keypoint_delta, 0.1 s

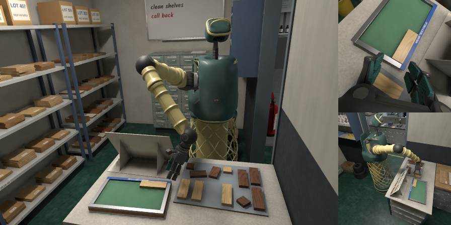R -26 734 1003, -43 90 -3, -8 0 100, 64. Base. Camera 860, -2 36 93, 100 5 0

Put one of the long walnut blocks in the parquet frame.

R559501493519499485488499479 B500500500
